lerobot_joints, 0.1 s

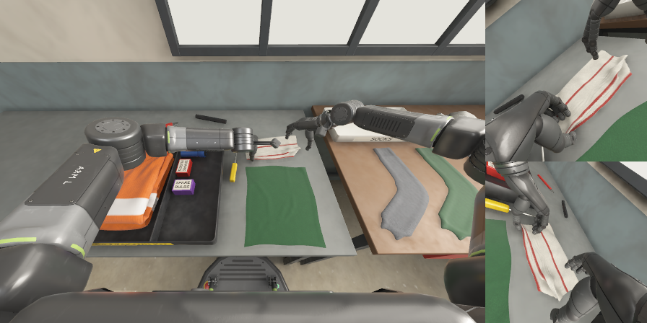R joints 94 48 -110 82 105 -35 -19, 573 -234 60, 0 0 -100, 72 70 0, 85, tips 14 -1 124, 22 96 126, 3 102 125, -12 100 122, -28 101 104. L joints 82 13 -103 86 42 -60 84, 538 -45 16, 0 -9 -100, -99 14 -1, 30, tips 15 -24 125, 21 -69 125, 4 -69 125, -12 -69 122, -27 -71 109. Torso joints 278. Base. Head 0 50. Camera 95 -2 560, 60 0 -80, 0 -100 0
{"right_j1.pos": 94.0, "right_j2.pos": 48.5, "right_j3.pos": -110.1, "right_j4.pos": 82.2, "right_j5.pos": 105.2, "right_j6.pos": -34.9, "right_j7.pos": -18.6, "right_grip.pos": 89, "right_thumb_x.pos": 14.0, "right_thumb_y.pos": -1.3, "right_thumb_z.pos": 123.5, "right_index_x.pos": 21.8, "right_index_y.pos": 96.5, "right_index_z.pos": 126.2, "right_middle_x.pos": 3.2, "right_middle_y.pos": 101.6, "right_middle_z.pos": 125.4, "right_ring_x.pos": -12.4, "right_ring_y.pos": 100.1, "right_ring_z.pos": 121.6, "right_little_x.pos": -27.8, "right_little_y.pos": 100.6, "right_little_z.pos": 104.2, "left_j1.pos": 82.5, "left_j2.pos": 13.1, "left_j3.pos": -102.6, "left_j4.pos": 85.8, "left_j5.pos": 42.4, "left_j6.pos": -59.9, "left_j7.pos": 84.2, "left_grip.pos": 31, "left_thumb_x.pos": 14.9, "left_thumb_y.pos": -24.1, "left_thumb_z.pos": 124.7, "left_index_x.pos": 21.2, "left_index_y.pos": -69.0, "left_index_z.pos": 125.2, "left_middle_x.pos": 4.1, "left_middle_y.pos": -69.5, "left_middle_z.pos": 125.2, "left_ring_x.pos": -12.3, "left_ring_y.pos": -69.5, "left_ring_z.pos": 121.5, "left_little_x.pos": -27.4, "left_little_y.pos": -71.4, "left_little_z.pos": 109.1, "t1.pos": 277.9, "forward.pos": 0.0, "left.pos": 0.0, "turn_left.pos": 0.0, "pan.pos": 0.1, "tilt.pos": 50.1}

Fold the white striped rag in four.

{"right_j1.pos": 95.1, "right_j2.pos": 48.4, "right_j3.pos": -111.8, "right_j4.pos": 83.1, "right_j5.pos": 102.0, "right_j6.pos": -33.6, "right_j7.pos": -12.8, "right_grip.pos": 66, "right_thumb_x.pos": 14.9, "right_thumb_y.pos": 12.4, "right_thumb_z.pos": 124.5, "right_index_x.pos": 20.8, "right_index_y.pos": 87.4, "right_index_z.pos": 125.5, "right_middle_x.pos": 4.1, "right_middle_y.pos": 90.1, "right_middle_z.pos": 125.4, "right_ring_x.pos": -12.4, "right_ring_y.pos": 88.1, "right_ring_z.pos": 121.6, "right_little_x.pos": -27.9, "right_little_y.pos": 96.0, "right_little_z.pos": 106.4, "left_j1.pos": 82.3, "left_j2.pos": 13.1, "left_j3.pos": -102.7, "left_j4.pos": 85.5, "left_j5.pos": 42.6, "left_j6.pos": -59.6, "left_j7.pos": 84.0, "left_grip.pos": 33, "left_thumb_x.pos": 14.8, "left_thumb_y.pos": -23.8, "left_thumb_z.pos": 124.7, "left_index_x.pos": 21.2, "left_index_y.pos": -69.7, "left_index_z.pos": 125.9, "left_middle_x.pos": 3.6, "left_middle_y.pos": -73.3, "left_middle_z.pos": 127.4, "left_ring_x.pos": -12.3, "left_ring_y.pos": -69.6, "left_ring_z.pos": 121.5, "left_little_x.pos": -27.3, "left_little_y.pos": -71.5, "left_little_z.pos": 109.1, "t1.pos": 277.7, "forward.pos": -0.1, "left.pos": 0.2, "turn_left.pos": 0.0, "pan.pos": 0.2, "tilt.pos": 50.1}
